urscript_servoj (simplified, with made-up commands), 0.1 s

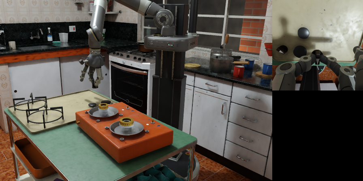R joints 73 60 55 115 121 -60 -26, 477 -250 123, -2 -7 -100, -35 -93 7, 5, tips 0 -15 175, 30 100 175, 0 13 177, -30 98 175. Torso joints 941. Base. Camera 1651 640 545, -84 -44 -31, -47 88 1
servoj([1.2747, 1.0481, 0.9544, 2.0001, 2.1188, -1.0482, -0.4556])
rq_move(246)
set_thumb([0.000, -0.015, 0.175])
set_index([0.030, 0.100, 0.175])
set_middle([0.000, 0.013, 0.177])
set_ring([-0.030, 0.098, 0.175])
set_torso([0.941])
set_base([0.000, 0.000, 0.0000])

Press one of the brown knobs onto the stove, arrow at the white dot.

servoj([1.2447, 1.0607, 0.9792, 2.0108, 2.0980, -1.0659, -0.5498])
rq_move(255)
set_thumb([0.000, 0.006, 0.164])
set_index([0.030, 0.099, 0.175])
set_middle([0.000, -0.020, 0.159])
set_base([0.000, 0.000, 0.0001])
